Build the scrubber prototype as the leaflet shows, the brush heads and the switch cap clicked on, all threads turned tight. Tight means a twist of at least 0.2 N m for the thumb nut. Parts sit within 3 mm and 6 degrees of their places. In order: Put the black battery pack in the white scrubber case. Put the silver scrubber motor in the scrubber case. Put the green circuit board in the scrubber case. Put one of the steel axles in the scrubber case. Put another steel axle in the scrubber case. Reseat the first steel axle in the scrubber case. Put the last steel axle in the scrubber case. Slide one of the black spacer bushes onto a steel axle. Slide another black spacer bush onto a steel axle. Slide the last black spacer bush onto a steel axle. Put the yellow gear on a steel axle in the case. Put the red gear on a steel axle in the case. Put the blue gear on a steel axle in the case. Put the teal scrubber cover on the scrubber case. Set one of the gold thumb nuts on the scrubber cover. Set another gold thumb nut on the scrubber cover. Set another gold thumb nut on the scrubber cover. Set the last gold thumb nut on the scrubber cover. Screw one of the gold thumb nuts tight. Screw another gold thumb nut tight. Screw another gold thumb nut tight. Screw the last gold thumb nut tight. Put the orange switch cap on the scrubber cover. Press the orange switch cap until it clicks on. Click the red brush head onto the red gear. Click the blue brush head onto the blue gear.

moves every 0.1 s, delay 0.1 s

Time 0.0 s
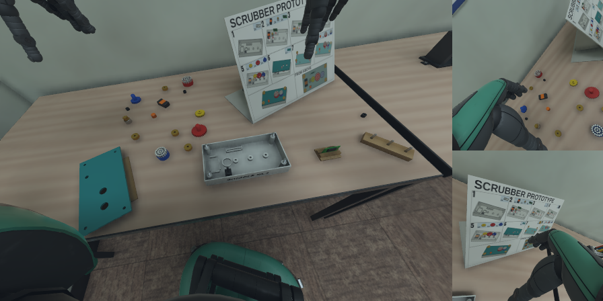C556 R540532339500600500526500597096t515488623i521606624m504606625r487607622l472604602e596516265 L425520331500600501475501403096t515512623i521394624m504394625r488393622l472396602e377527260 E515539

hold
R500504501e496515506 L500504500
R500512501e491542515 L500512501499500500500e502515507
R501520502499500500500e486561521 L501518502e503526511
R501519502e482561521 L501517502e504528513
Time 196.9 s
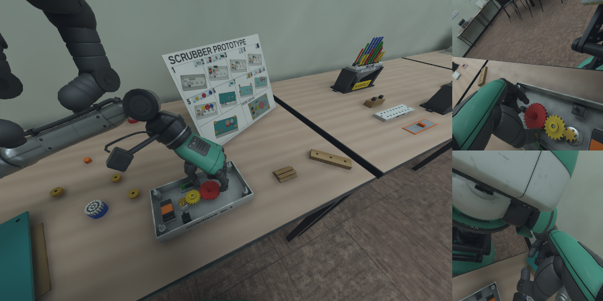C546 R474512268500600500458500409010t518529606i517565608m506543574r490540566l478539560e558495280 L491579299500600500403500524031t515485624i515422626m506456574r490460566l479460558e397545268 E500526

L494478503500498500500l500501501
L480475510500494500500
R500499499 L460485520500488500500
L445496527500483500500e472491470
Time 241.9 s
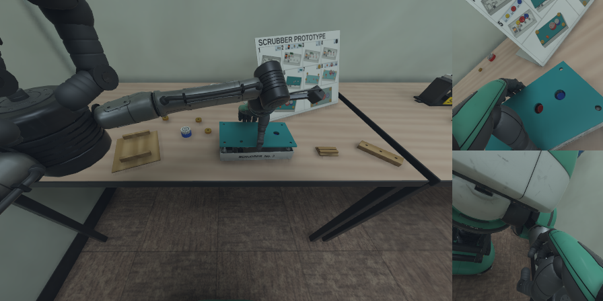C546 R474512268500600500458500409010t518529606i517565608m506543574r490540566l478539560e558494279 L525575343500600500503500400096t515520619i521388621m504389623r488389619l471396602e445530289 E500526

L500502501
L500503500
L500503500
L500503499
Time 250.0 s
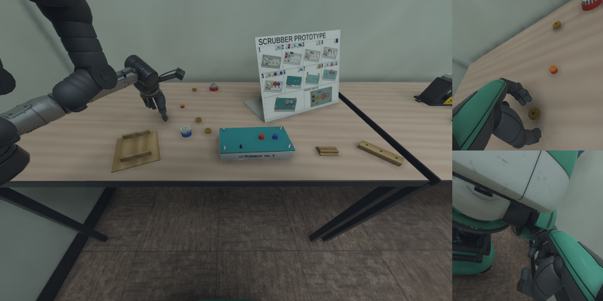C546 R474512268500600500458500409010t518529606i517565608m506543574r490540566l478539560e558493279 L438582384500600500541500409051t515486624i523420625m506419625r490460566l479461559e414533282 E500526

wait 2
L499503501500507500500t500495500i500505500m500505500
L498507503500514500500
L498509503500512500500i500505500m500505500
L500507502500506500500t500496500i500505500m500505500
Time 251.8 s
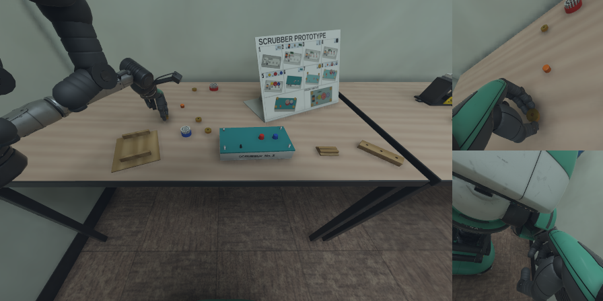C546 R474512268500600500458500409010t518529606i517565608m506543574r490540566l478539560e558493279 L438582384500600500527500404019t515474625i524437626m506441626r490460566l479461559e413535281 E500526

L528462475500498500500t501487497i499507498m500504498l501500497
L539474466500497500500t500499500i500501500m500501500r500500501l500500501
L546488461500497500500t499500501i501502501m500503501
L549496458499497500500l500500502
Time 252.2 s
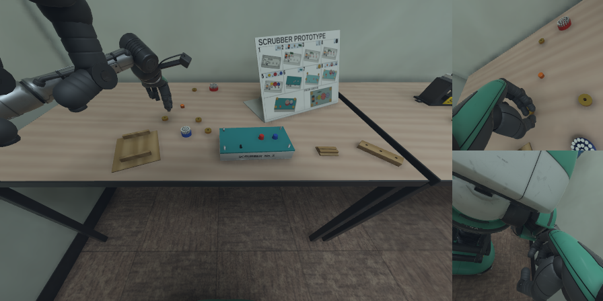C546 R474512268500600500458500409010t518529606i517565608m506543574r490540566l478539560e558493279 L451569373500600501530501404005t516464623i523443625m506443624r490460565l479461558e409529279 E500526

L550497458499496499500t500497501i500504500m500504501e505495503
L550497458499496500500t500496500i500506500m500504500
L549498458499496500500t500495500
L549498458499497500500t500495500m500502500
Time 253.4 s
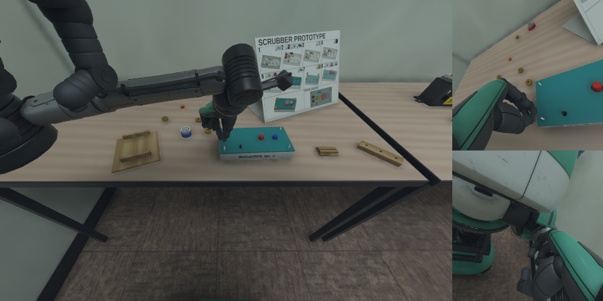C546 R474512268500600500458500409010t518529606i517565608m506543574r490540566l478539560e558493279 L500567331500600500541500409000t515459624i524450625m506450625r490460562l479460556e427526287 E500526

Ll500500499
L498499502
L489500510t500504500i501494501m500494501r500500501l500500501
L476501520t500518501i502481502m501480501r500500502
L464502530t500527500i501473500m500476500l500500503
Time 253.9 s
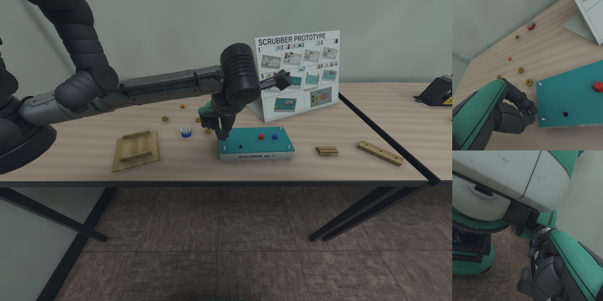C546 R474512268500600500458500409010t518529606i517565608m506543574r490540566l478539560e558494279 L498567333500600500541500409000t515459624i524449625m506448625r490459561l479460555e426526286 E500526

L456502537t500523500i499478499m500478500r500500502l500500502
L452503540i498487499r500500502l500500502e475500490
L451503540r500500502e479499491
L452502540e483501492
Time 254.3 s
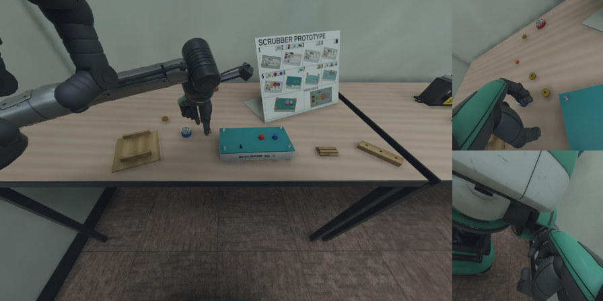C546 R474512268500600500458500409010t518529606i517565608m506543574r490540566l478539560e558493279 L481568347500600499541499409049t515485625i524422626m507421626r490459564l478460558e417527283 E500526

L452502540r500501501e488502494
L452502540r500501501l501501501e492502496
L451503540501499500500e496502498
L452504541
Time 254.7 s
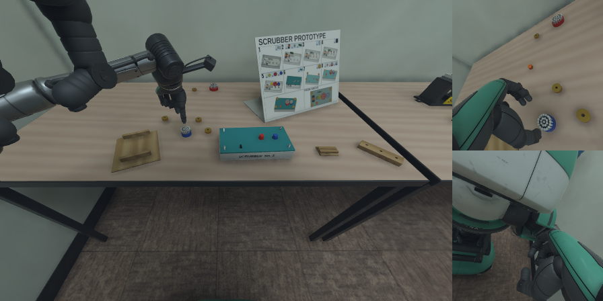C546 R474512268500600500458500409010t518529606i517565608m506543574r490540566l478539560e558493279 L461569364500600499541499409052t515487624i524420626m507420626r490460566l478460559e411527280 E500526

L454506539
L463516532
L473525523
L486526513
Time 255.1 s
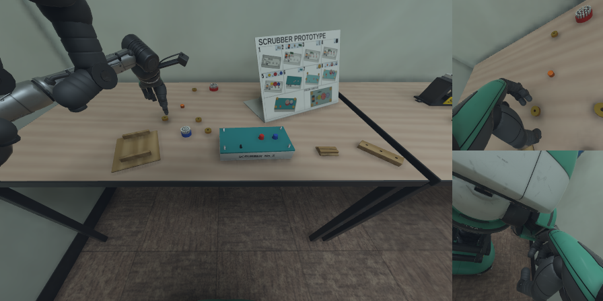C546 R474512268500600500458500409010t518529606i517565608m506543574r490540566l478539560e558493279 L442573380500600499541499409052t515487624i524420626m507420626r490460566l479461559e413529281 E500526

L495519506
L500512501
L501507499501500500500
L501504499
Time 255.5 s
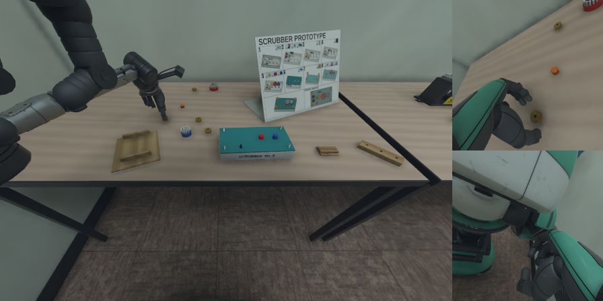C546 R474512268500600500458500409010t518529606i517565608m506543574r490540566l478539560e558493279 L438581384500600499541500409052t515487624i524420626m507420626r490460566l479461559e415533282 E500526

hold
hold
hold
L499504500500510500500t500495500i500505500m500506500
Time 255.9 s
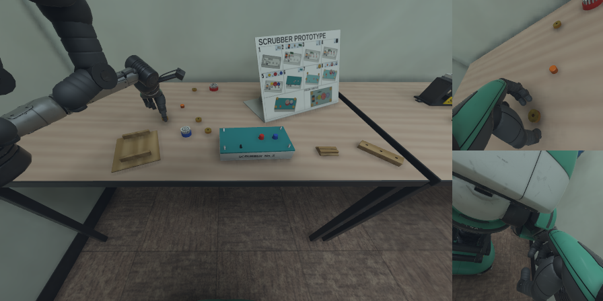C546 R474512268500600500458500409010t518529606i517565608m506543574r490540566l478539560e558493279 L438583383500600500541500409052t515487624i524420626m507420626r490460566l479461559e414534282 E500526

L498509500500519500500e489503494
L498511500500516500500t500495500i500505500m500506500
L500508500500508499500t500496500i500505500m500504500
L500505500t500496500
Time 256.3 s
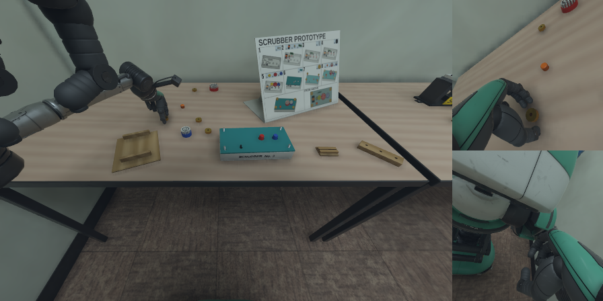C546 R474512268500600500458500409010t518529606i517565608m506543574r490540566l478539560e558494279 L438586384500600500523500403041t515482624i524425626m507427626r490460566l479461559e412535280 E500526

L500503500i500503499m500503499
L500503499t500492499i499505499m499504499r500499498l500500498
Lt500499500i500501500m499500500r499500500l500500501
Lr500500501l500500501
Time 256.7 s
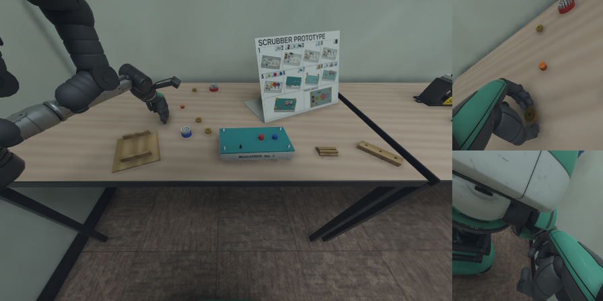C546 R474512268500600500458500409010t518529606i517565608m506543574r490540566l478539560e558494279 L438587384501600500522500402032t515478624i523430625m506431625r490459565l479461558e411536280 E500526

Li500498500
Lt500498500i500502500m501502500
L500501500t500495500i500504500m501504500
L500499500m500504500
Lt500495500i500504500m500504500
Lt500495500i500504500m500504500
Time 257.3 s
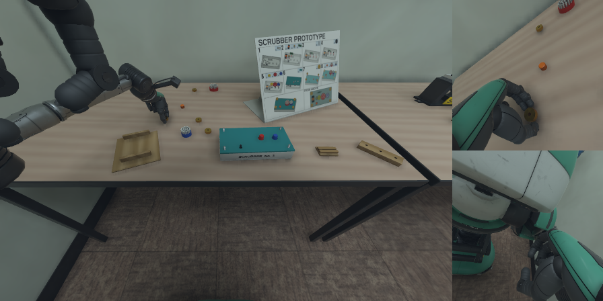C546 R474512268500600500458500409010t518529606i517565608m506543574r490540566l478539560e558494279 L438587384501600500522499402026t515475624i523433625m506433625r490460566l479461560e411536280 E500526

Lt500495500i500504500m500504500
Lt500495500i500504500m500505500
Lt500500499i500499500m500502500
Lt501495498i500502499m500501499r500500499l500500499
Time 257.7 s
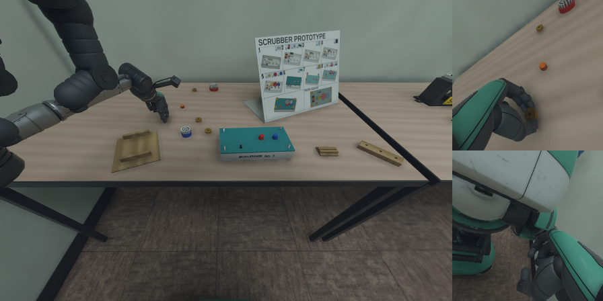C546 R474512268500600500458500409010t518529606i517565608m506543574r490540566l478539560e558493279 L438586384501600500522500402020t515472625i524436626m506437625r490460566l479461560e411536280 E500526

Lt501490497i499504498m500502498r500500497l500500498
Lt501489497m500503498l501500497
L500496499i499505499m500504499r500500497
L501483498r500500497l501499497
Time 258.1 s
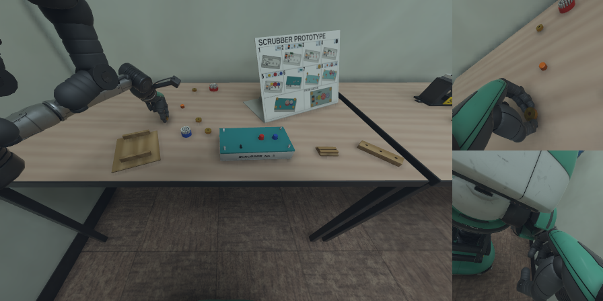C546 R474512268500600500458500409010t518529606i517565608m506543574r490540566l478539560e558493279 L438587384500600500522500402018t515470624i524436625m507437625r490460564l479461558e411536280 E500526

L505469496r500500497
L517461487500499500500m499505498r500500497l500500498
L529462476500497500500t501490498i499506498r500500497l500500498
L539474466500496501500l500500498e492486496
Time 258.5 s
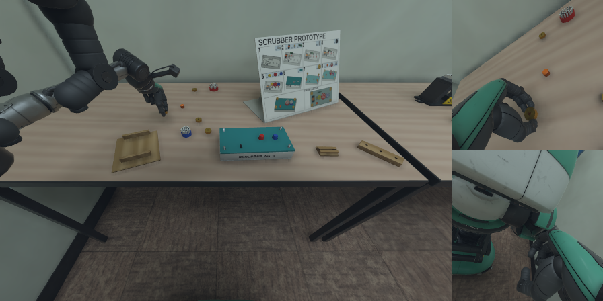C546 R474512268500600500458500409010t518529606i517565608m506543574r490540566l478539560e558493279 L441576381501600500523500403018t515470624i524436625m506437625r490460560l479460555e410532280 E500526

L546488461499496501500r500499497l500499498e496490498
L548496459499496500500t501489497l500499498e501495501
L549497459499495500500e506497503
L550497458499495500500r499499499l500499499e511497506
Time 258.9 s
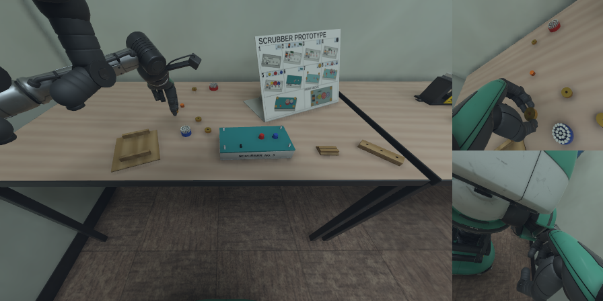C546 R474511268500600500458500409010t518529606i517565608m506543574r490540566l478539560e558493279 L458568366500600500528501404018t515470624i523436625m506438625r491459557l479459552e408527278 E500526

L550498458499496500500e515497508
L550498458499496500500e519497510
L549498459499496500500t500490497r500498499e525497512
L548498460499496500500e528498512
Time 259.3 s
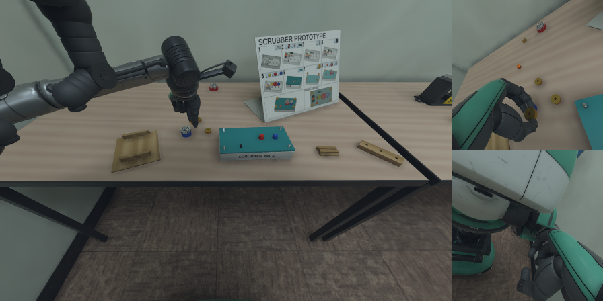C546 R474512268500600500458500409010t518529606i517565608m506543574r490540566l478539560e558493279 L479567349500600501535501406018t515470624i523436625m506438625r490458556l478458551e413526281 E500526

L545498462499496500500e530498511
L536498469499496500500e527498509
L526499478
L514499489500499500500
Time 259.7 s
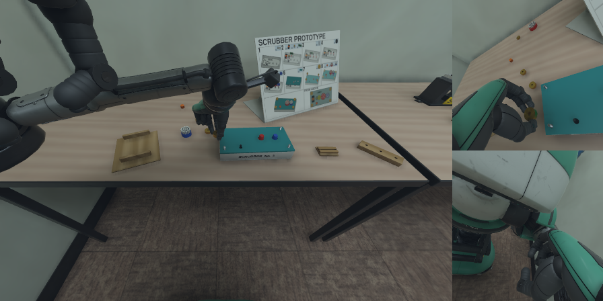C546 R474512268500600500458500409010t518529606i517565608m506543574r490540566l478539560e558494279 L497567334500600500540500409018t514470624i523436625m506438625r490457556l478458551e425526286 E500526

hold
hold
hold
L501507500
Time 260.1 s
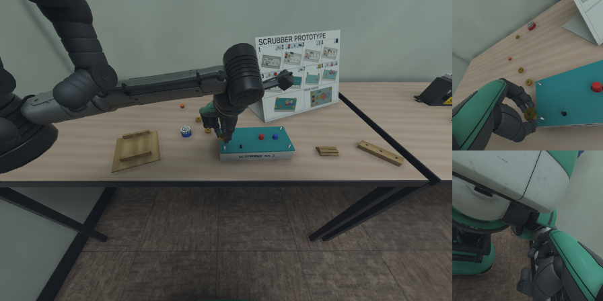C546 R474512268500600500458500409010t518529606i517565608m506543574r490540566l478539560e558493279 L500567331500600500541500409018t514470624i523436625m506438625r490457556l478458551e428525287 E500526

L501513500
L501513500
L500509500
L500506500
